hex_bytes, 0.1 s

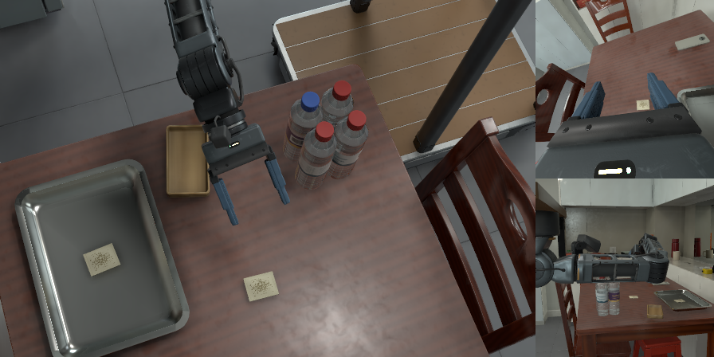R 67 1143 402, 40 45 -80, -92 15 -37, 76. Camera 2198, 7 93 37, 100 -7 0

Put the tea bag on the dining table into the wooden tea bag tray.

7FB81280E7DA7AD763310
